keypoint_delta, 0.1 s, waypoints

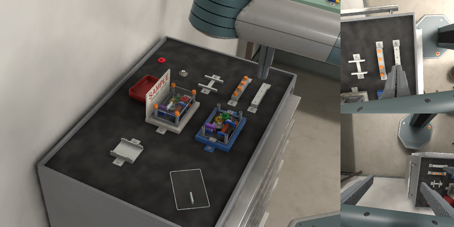R 432 442 1355, 0 100 0, -53 0 -85, 128. L 281 767 1057, 0 100 0, 91 0 -41, 1. Base. Camera 858, 2 66 75, 100 -3 0

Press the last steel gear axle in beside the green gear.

R500500500500500501500500501 L461482447497500506503500493 B500500500
